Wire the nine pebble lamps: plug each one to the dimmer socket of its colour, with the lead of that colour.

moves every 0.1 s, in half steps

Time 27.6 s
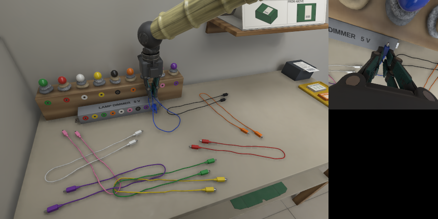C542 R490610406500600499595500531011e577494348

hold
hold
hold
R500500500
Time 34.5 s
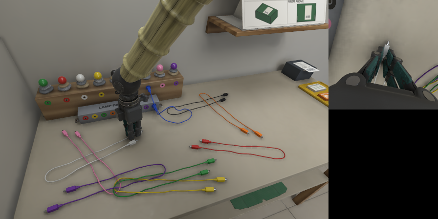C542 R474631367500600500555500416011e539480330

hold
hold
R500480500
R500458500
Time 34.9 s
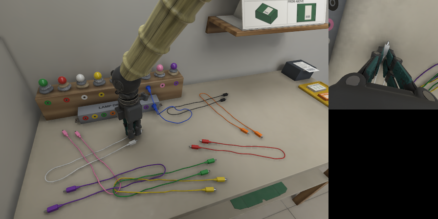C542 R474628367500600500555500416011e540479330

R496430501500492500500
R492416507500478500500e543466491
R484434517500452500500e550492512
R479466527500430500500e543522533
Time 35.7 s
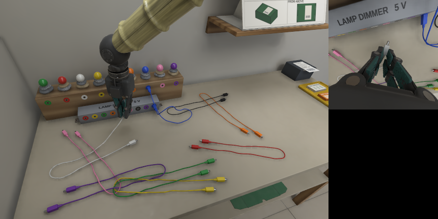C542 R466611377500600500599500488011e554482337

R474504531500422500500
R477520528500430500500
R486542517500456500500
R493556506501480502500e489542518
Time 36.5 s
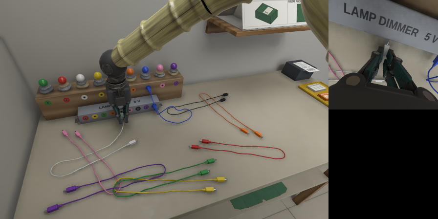C542 R462625382500600500595500531011e552497345

hold
hold
R499500498
R500500500
R499500502
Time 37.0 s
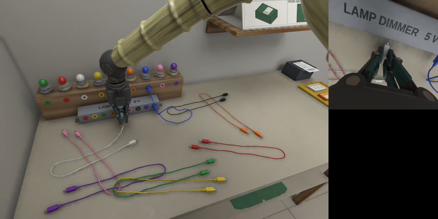C542 R462625383500600500595500531011e552497345

R498500507
R497500509
R494500514
R493500519502500501500
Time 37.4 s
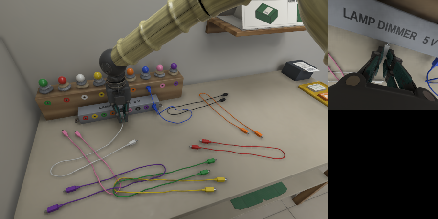C542 R462625384500600499595500531011e551499346

R492500523
R490500524
R493502519
hold
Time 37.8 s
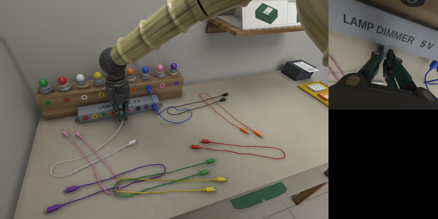C542 R461625386500600500595500531011e551499346

hold
R498502507
R498502501502500501511
hold
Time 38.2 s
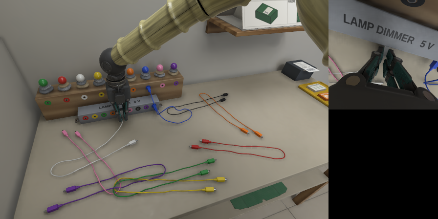C542 R461625386500600500595500531016e551499346

hold
R499498498
R501492498
R501478498
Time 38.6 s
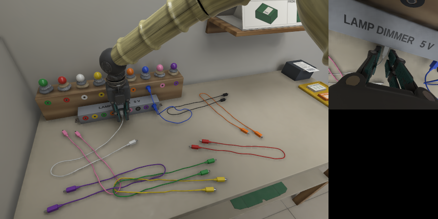C542 R461624386500600501595500531022e551499345

R502460493e515480495
R506438477e526462488
R509428462498506499511e528450481
R511450447498532499500e513446473
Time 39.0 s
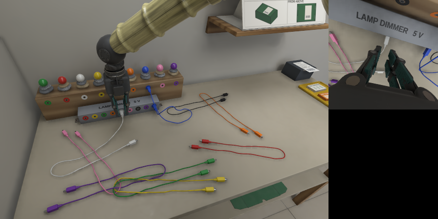C542 R463612380500600500596500526027e556491343

R513482438499560498522e492446467
R512504442499576498500e476450463
R508508452500582500512e467452460
R510508455500584500500e462456457
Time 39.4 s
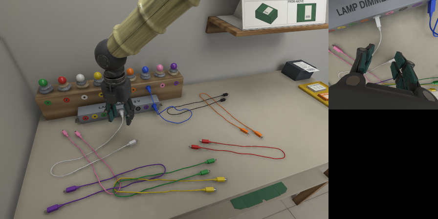C542 R465612369500600500595500470056e552480335

R510508455500584500512e459456454
R508508456500582500500e457460452
R506508458499576498506e455466455
R505504469499558498500
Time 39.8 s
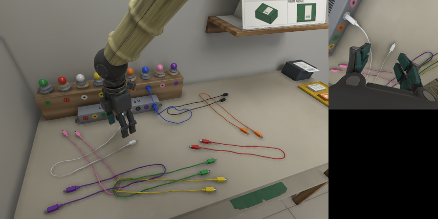C542 R467614360500600500563500422073e543471325

R504502480500538500500
R503502491500520500500
hold
hold
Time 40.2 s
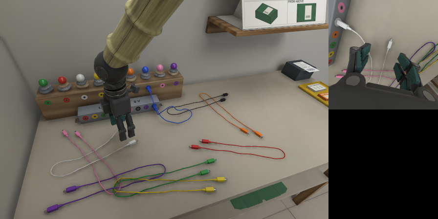C542 R467615358500600500552500415073e539468321

R505518490500498500460
R514536483500496500460
R514554483500496500460e485522513
R511564488500498500465e480532516
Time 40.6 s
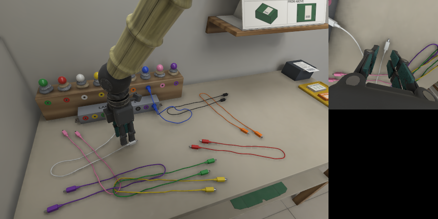C542 R470623355500600500554500416026e537471322

R507560494
R501544498
R499522498
hold
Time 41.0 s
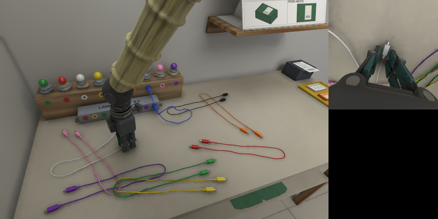C542 R470632355500600500554500416024e533476324

hold
R500500500500500500476
hold
hold
hold
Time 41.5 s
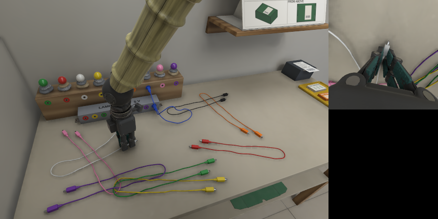C542 R470632355500600500554500416011e533477324

hold
hold
R500480500
R496460501500496500500
R482438510500484500500e531478499
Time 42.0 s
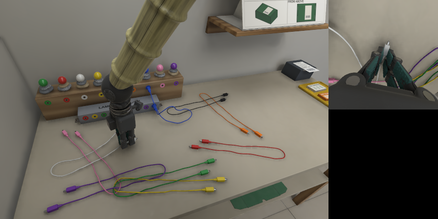C542 R470628355500600500555500417011e534474323

R463430522500468500500e534490511
R436440538500446500500e525518528
R416460548500428500500
R408470555500420500500
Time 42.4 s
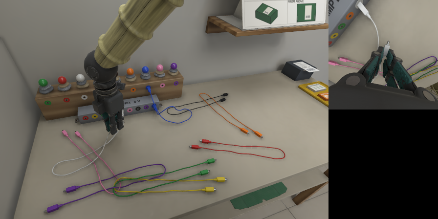C542 R458615362500600500582500443011e539477328

R406472555500418500500
R407470553499418502500e480572537
R407470553501420502500e472574531
R415482557501426502500
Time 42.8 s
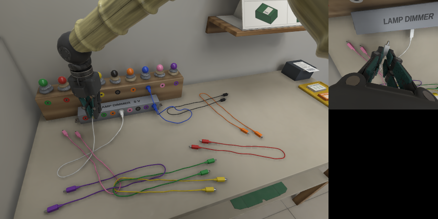C542 R438608374501600500600499500011e534492336

R423494556501436502500
R449512545501462502500
R474522531502484501500
R493518517
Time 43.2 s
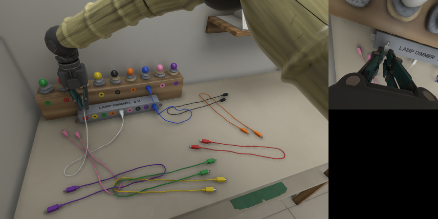C542 R426610384500600500595500530011e526505338

hold
R499500498
hold
hold
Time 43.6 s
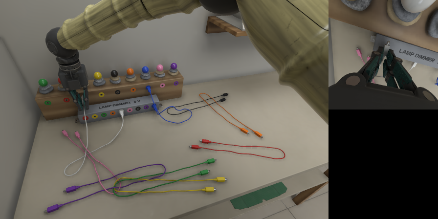C542 R426610385500600500595500531011e526505338

hold
R500500506
R500498513
R498500515
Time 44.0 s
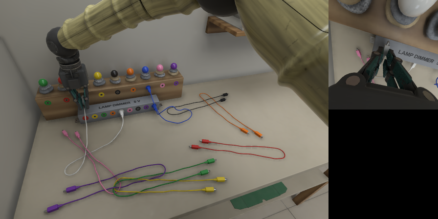C542 R426610386500600500595500531011e525506338

R496500516
R493500517
R493498519502500501500
R492502523
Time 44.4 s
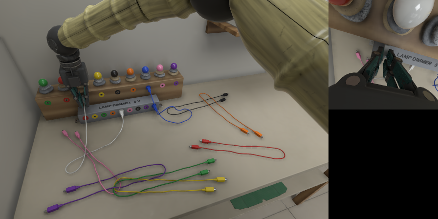C542 R425610389500600500595500531011e524508338

R495502518
R496502514
hold
hold
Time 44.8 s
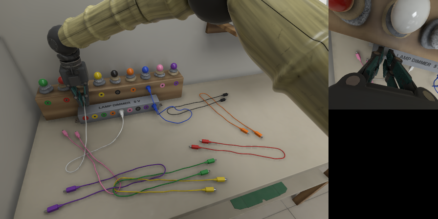C542 R425610390500600500595500531011e523509338

R498502507
R501502502504500501517e507494502
R500502500
hold
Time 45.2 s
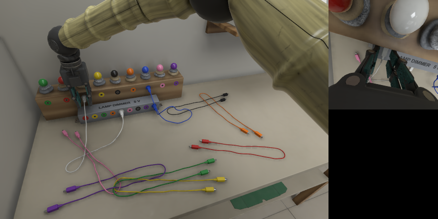C542 R425611390500600501595500531028e524508339

hold
R501494496500500500500
R503480495
R509464487498502501500
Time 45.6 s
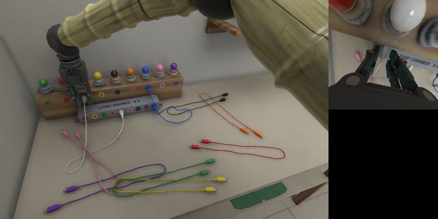C542 R425608389500600501595500530028e525507338

R533458465498506501500
R562466444498514499506e565430499
R588484438499530498500e577426498
R602502442500544500507e579426493
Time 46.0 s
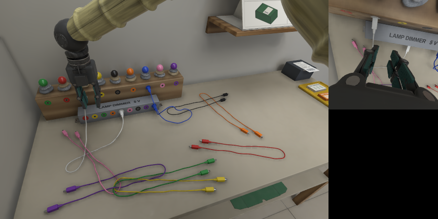C542 R440603378500600501599500515037e537493338

R609510444500550500500e576428488
R610510442498552499505e570430481
R610510442498552499500e562434475
R612510443499554498504e558436470
